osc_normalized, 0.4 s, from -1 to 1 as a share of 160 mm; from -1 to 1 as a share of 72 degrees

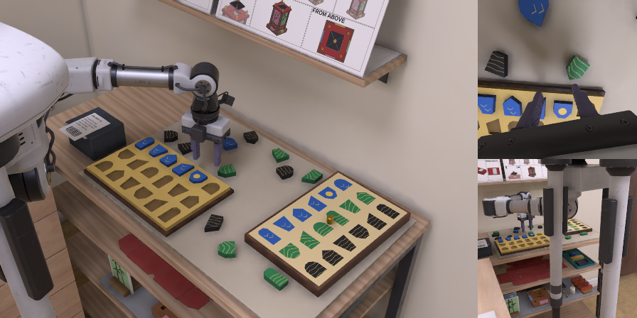R 725 -55 863, 0 0 -100, 10 -99 0, 50. Base. Camera -192 -720 1722, 68 42 -61, 53 -85 1

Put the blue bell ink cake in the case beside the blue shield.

[0.531, 0.069, -0.028, -0.001, -0.003, 0.463, 0.09, 0.000, 0.000, 0.000]
